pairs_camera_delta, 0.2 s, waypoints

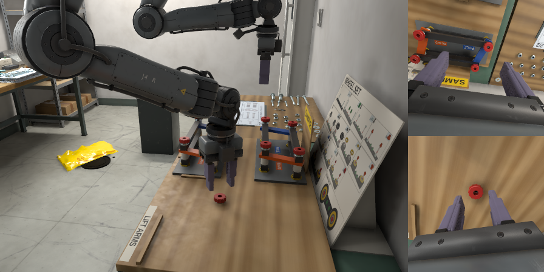R 40 115 800, 1 92 38, 94 -14 31, 45. L 193 -189 1025, 1 92 38, 19 -38 91, 94. Base. Camera 1267, -1 -92 -38

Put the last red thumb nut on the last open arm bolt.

R: position x=+0 y=+0 z=+0 rotation rx=+0.0 ry=+0.0 rz=+0.1 | base forward=+0 left=+0 turn_left=+0.0
